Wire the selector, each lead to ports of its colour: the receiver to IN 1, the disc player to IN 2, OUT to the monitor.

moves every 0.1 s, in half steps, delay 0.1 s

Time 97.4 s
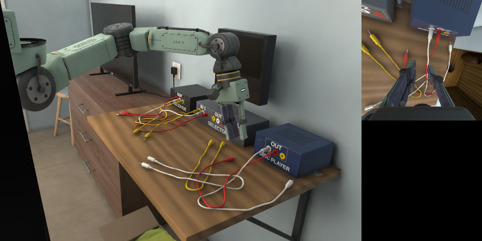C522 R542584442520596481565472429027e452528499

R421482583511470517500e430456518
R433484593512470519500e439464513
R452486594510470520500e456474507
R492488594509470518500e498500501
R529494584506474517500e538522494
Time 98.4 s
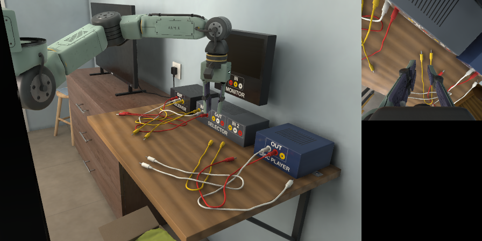C522 R531578476500600500592500461027e444521501

R500500500500500500500
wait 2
R498516496
R496534493
R494560488500498500500
R494582483500496500500e500530509
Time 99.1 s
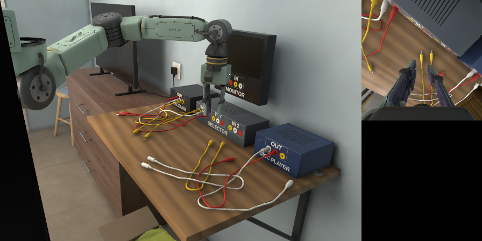C522 R530581475500600500592500461027e444523501

R493594481500496500500e502534508
R492594484500496500500e502538508
R495572491e501532506
R498550496
R499526498
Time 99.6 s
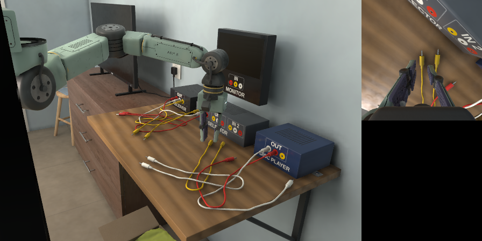C522 R529603472500600500593500464027e445532503

R500514500
hold
hold
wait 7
R498500501500500500473
hold
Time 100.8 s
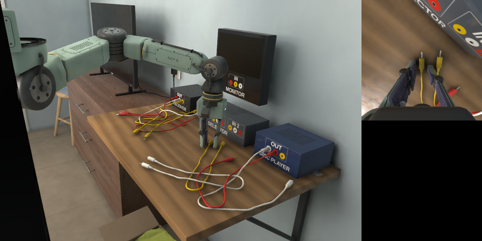C522 R529607472500600500593500464027e445534503

hold
hold
hold
hold
hold
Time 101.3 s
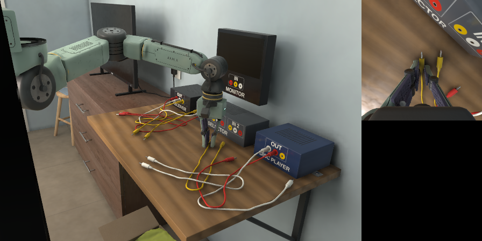C522 R529607472500600500593500464011e445534504

hold
R500496500
R500492500
R502474499501504502500
R502448499502508504500
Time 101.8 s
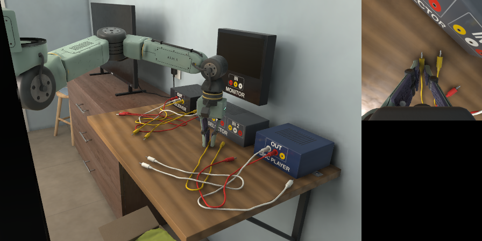C522 R529606472500600500593500464011e445533503

R510424488505514509500
R522418469506522512500e549454464
R538432447507526514500e574458447
R555458427509526513500e592476433
R562484419509526513500e600496424
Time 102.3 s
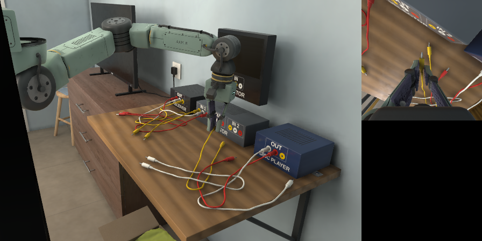C522 R533589466492600505586509451011e454525497

R567494412509528513500e603502411
R565500415511526512500e594508407
R565500413512526510500e588512399
R567502412513528509500e582514388
R567502412513528509500e576514376
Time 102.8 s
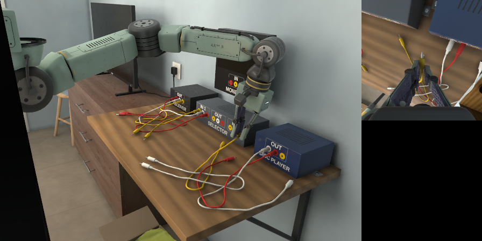C522 R550587444483597516571524433011e479525473

R561510422513526509500e564518375
R557526435513526509500
R544542464512524505500
R528552497508516503500
R513542520504508500500
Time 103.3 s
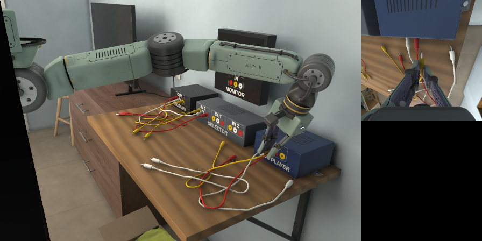C522 R564590426479593530552536423011e495532443

R506526520
hold
hold
R500500500
hold
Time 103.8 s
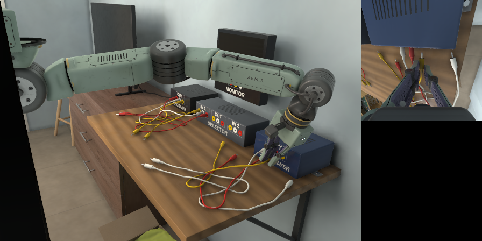C522 R567597428481592534548539421011e496536443

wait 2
R506500504500498500500
R510500506500496500500
R511502508
R510502506
R512500505501500497500
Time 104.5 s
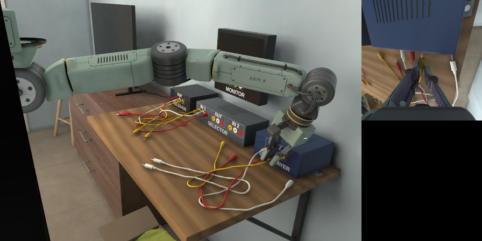C522 R568598429480592533549539422011e496537441

R512500505
R513500509
R514500511
R517500511
R517500511
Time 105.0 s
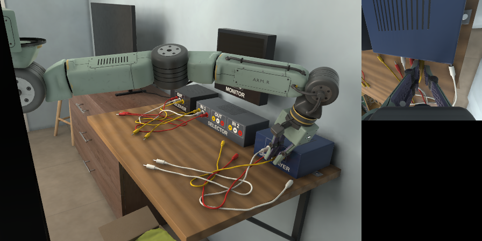C522 R571597431480592533550539422011e497538437

R517502511503500496500
R514502511
hold
hold
hold
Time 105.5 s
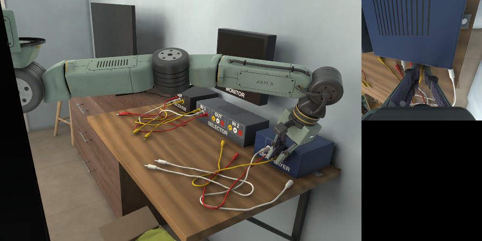C522 R573597432479592533550539423011e498540433

R505502504
R498502501
R497502499
hold
R498500501
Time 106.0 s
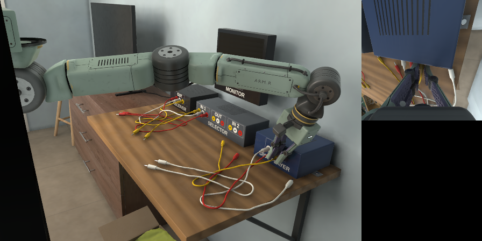C522 R572598432481592534550539423011e497538436

hold
R498500501500500500517
hold
hold
hold
hold
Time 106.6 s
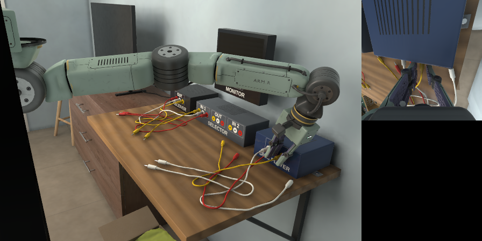C522 R572598432482592534550539422025e497538437

hold
hold
hold
R502486495
R500468491500498500500
R495444494496492497500e496466502
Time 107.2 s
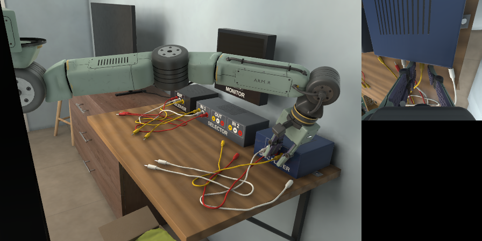C522 R572597432481592534550539423028e497538436

R485432510491484496500e490454530
R468446543487474493500e473452583
R451474570486468489500
R442494584486464489500
R441496586485462488500
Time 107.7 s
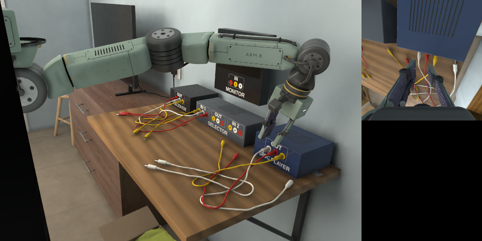C522 R566584438482595525564530430028e492528451

R443500585485464488500e425490621
R443502583486466487500e419488609
R441502586488464486500e412490601
R443502585487464484500e410494591
R444508585490464485500e407500581
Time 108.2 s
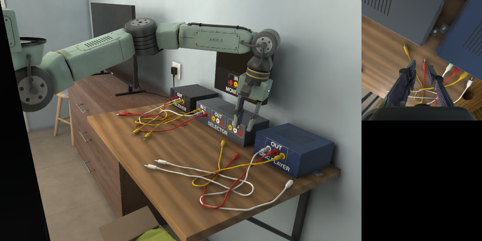C522 R551584460489599508586513452028e472524482

R451514572491468487500e416504565
R467522550495476489500
R484526526496486493500
R496518506498494496500
hold
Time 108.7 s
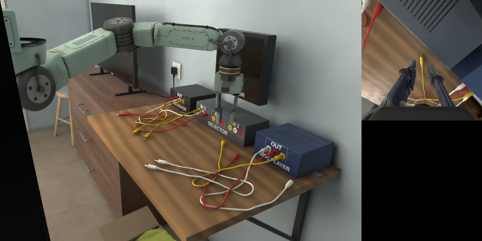C522 R541588476500600500597500474028e453526497

hold
R500500500
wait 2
R499514494500498500500
R497530486
R494556479501496502500
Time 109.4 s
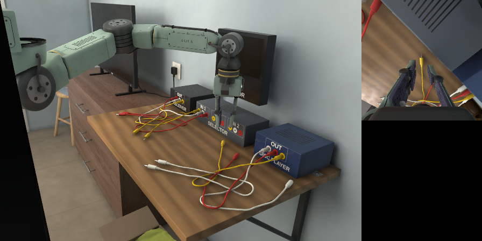C522 R541591475500600500597500475028e453527498

R492572475501494502500e508528503
R494570480e504524503
R498550492
R500528500
R500514500
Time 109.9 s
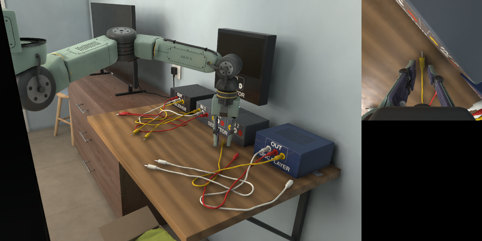C522 R539606471500600500598501478028e454533498

hold
hold
R500500500
hold
hold
R500500500500500500472
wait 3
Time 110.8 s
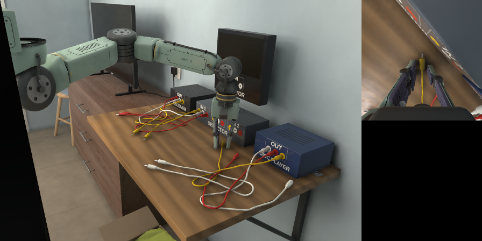C522 R539607471500600500598500478023e454534499

hold
hold
hold
hold
R500498500
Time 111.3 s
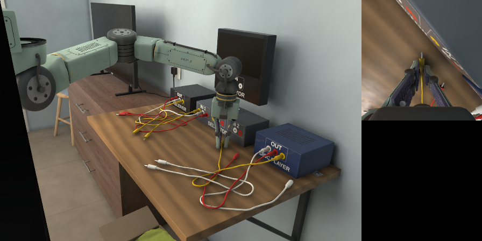C522 R539607471500600500598500478011e454534499

R500494500
R497478504500508500500
R493458508500524500500
R488440511500544500500
R486430512500566500500e478468505
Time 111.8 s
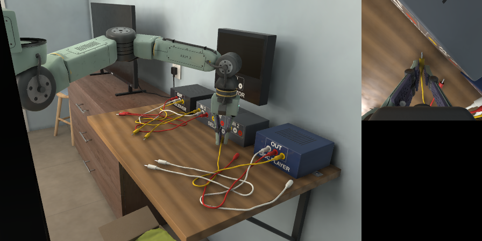C522 R539602472500600500596500471011e453532499

R482442518500578500500e477476507
R481470528500584500500e473496514
R488506529500568500500e480512513
R500530522500542500500e495522507
R508534512500518500500
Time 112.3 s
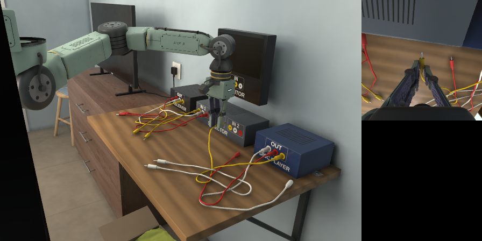C522 R535592477501600500559500420011e447529502

R508524507
R504510503502502499500
hold
hold
hold
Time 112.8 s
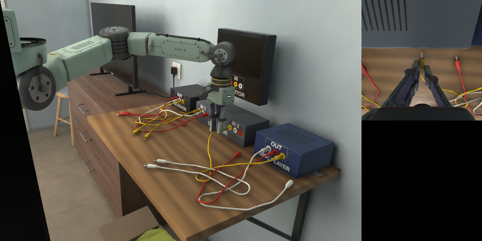C522 R536597479501600500552500415011e448533502

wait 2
R505500502
R509500504500498500500
R510500506
R511500508
R511500508
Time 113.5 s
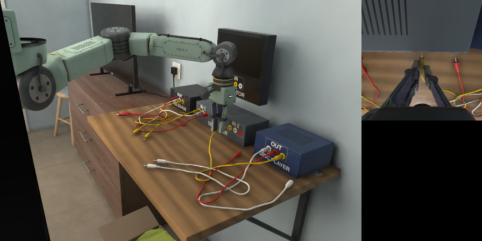C522 R538597480501600500553500415011e449533501

R513500507
R513498507
R513500509
R517500511
R517500511501500497500
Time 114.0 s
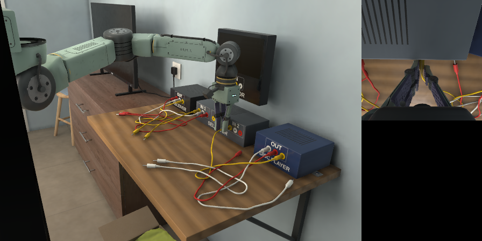C522 R540597481500600500553500415011e452534500

R519500511
R520500512
hold
hold
R506500504
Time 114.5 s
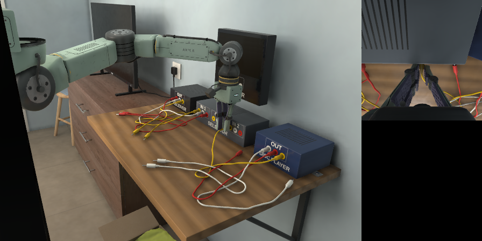C522 R542597482499600499553500415011e454534499

R500500500
R497500499e491492505
Re496492502
R500500500502500499500
hold
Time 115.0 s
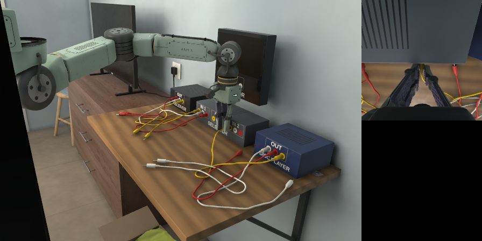C522 R542597482501600500553500415011e452533500

R500500500500500500517
hold
hold
hold
hold
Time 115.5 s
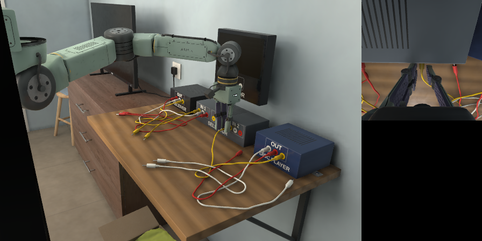C522 R542597482501600501553500415026e452533500

hold
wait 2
R497484499
R497466495
R503444483500498500500
R513436469500496500500e518468482
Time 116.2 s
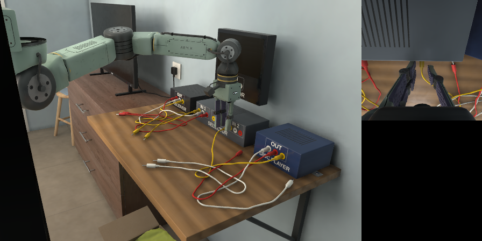C522 R541594482501600501553500415028e452532500

R533452441500492500500e542472467
R549476416500490500500e562484455
R558494403500488500500e569492447
R558500403500488500500
R556500404500490500500
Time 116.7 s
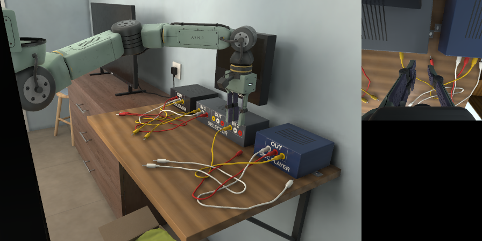C522 R550584465501600501559500419028e463527491

R556500404498490501500e568502431
R558500403498488501500
R558500403500488500500
R556502404500488500500
R556502404499490498500e558508407
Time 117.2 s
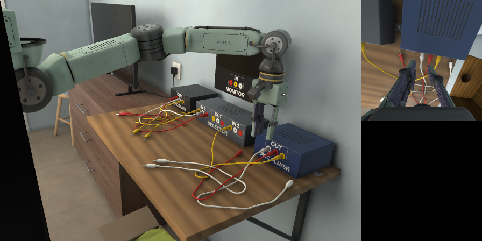C522 R565584440500600500567500426028e481528472

R556508407499490498500e553508401
R550514418501490497500
R533522445500492500500
R516526474
R506520495499498498500
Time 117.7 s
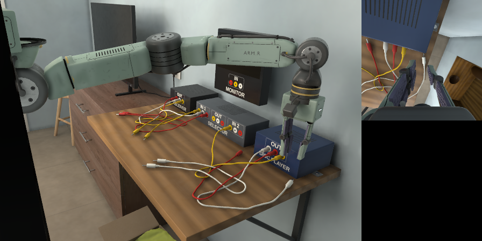C522 R578587418499600500573500432028e493532448

R502508499
hold
hold
hold
R495512496500498500500
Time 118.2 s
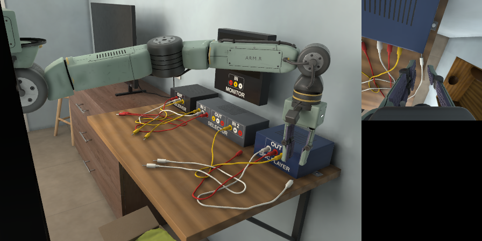C522 R579589418500600499574500433028e494533448

R489528488500496500500
R484554481500494500500
R483572480500492500500e501526515
R489566488
R495546494500498500500
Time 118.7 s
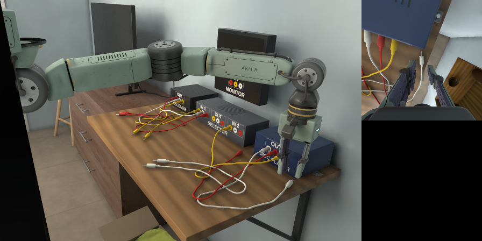C522 R576599414500600500577500436028e493537451

R497526499
R500514500
hold
R500502500
hold
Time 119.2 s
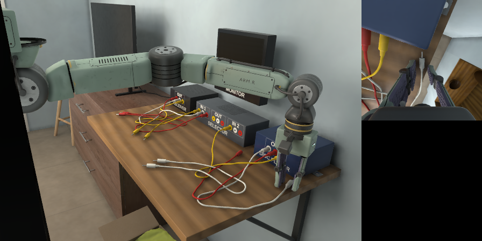C522 R575606414500600500577500437028e493540452

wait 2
R500502500
R501504497
R501504497
R500502500
hold
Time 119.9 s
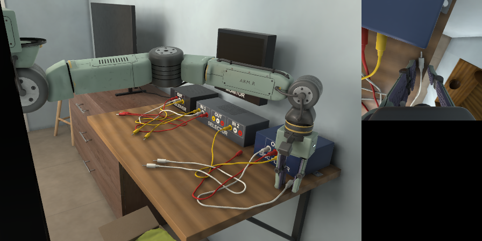C522 R575607413500600500577500437028e494541452

hold
hold
R500500500500500500472
hold
hold
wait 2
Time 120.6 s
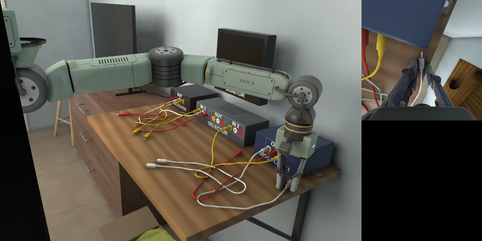C522 R575607414500600500577500437016e493541452

hold
hold
hold
hold
R500496500
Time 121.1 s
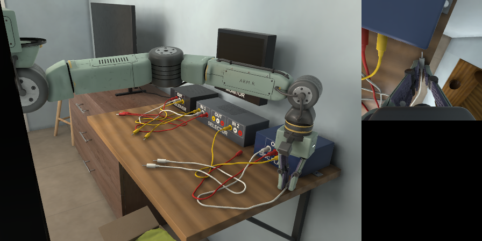C522 R575607414500600500577500437011e493541452

R500486500
R498458501504502503500
R496430505505506506500
R483416524509510509500e495452494
R466420549510512511500e487450518
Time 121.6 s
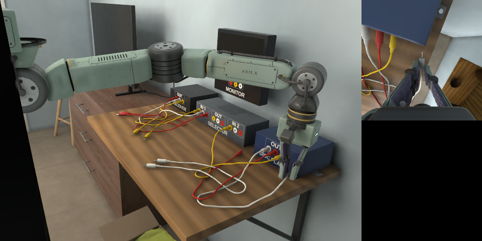C522 R575597414497600502575503434011e494537450

R451446575511512512500e474460547
R440474589511514512500e467472566
R436494595513514512500e463482573
R434498599514514513500e458482571
R433500597514512513500e455482566
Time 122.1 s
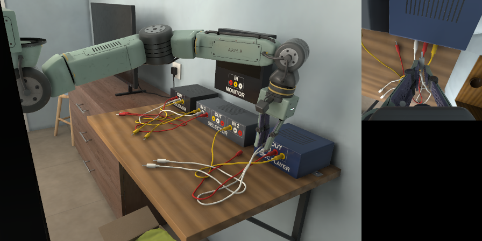C522 R561587435489598514566517427011e486528463

R434502594513512512500e453482562
R435502596513514512500e450482559
R436502595513514512500e449484555
R441516591514514511500e455490548
R451530581513512509500e464498539
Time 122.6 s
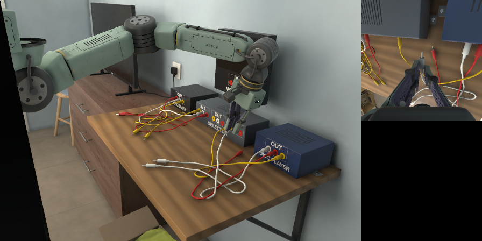C522 R544587460483595526555532422011e474523479

R475544562511510508500
R498548539
R507536519503502501500
R505518509
hold
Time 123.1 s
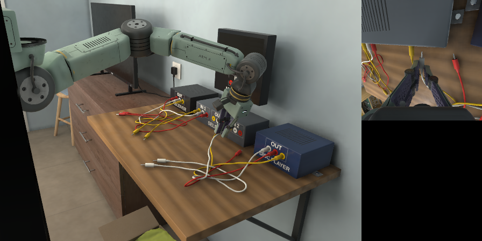C522 R540597471480592533548539422011e469526485

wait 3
R500500500
hold
hold
R505500502
R509498504501498502500
R512498505
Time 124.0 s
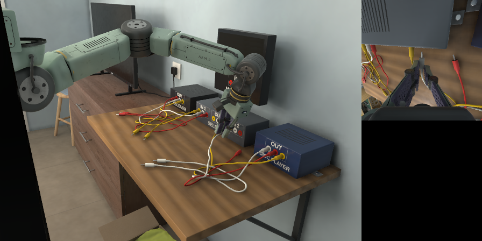C522 R540597472481592534549539422011e469526485

R511500508
R511500508
R511500508
R514500506
R515500508
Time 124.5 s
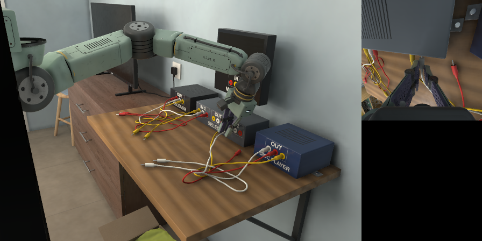C522 R543597474479592534549539422011e471528484

R516500510501500497500
R516500510
R517500511
R517500511503502496500e504494494
hold
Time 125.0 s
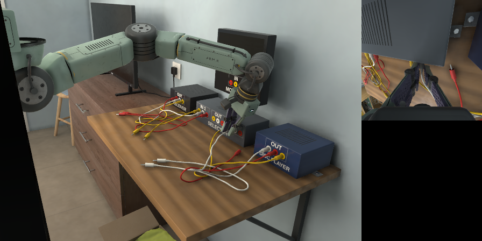C522 R546597475479592533549539422011e473529482

hold
hold
R506500504
R500500500
R497500499
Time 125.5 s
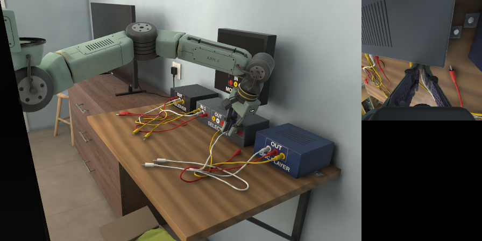C522 R546597475479592534549540422011e473528482

hold
hold
R500500500500500500517
hold
hold
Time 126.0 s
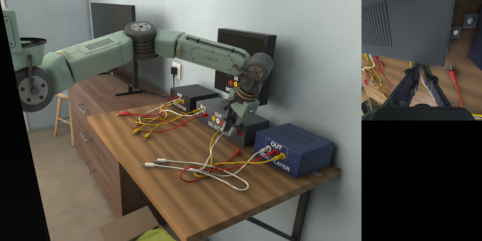C522 R546597475481592534549539422011e473528482

hold
hold
hold
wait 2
R501486493
R502468486497498499500
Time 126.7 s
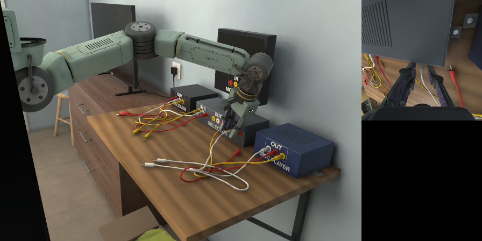C522 R546597475481592534549539422028e473528482

R504442478489488492500
R509430469478476484500e486474507
R520450447467460474500e481490516
R530488426461454468500e481512523
R525518443468460472500e477522530
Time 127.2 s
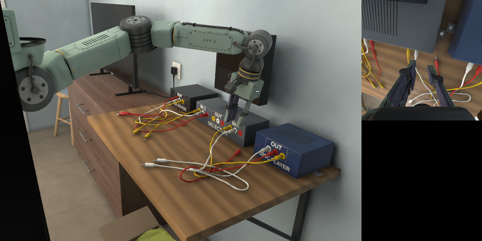C522 R548585468487597519565523427028e470523484

R510528472479474481500
R503520492488486490500
hold
hold
hold
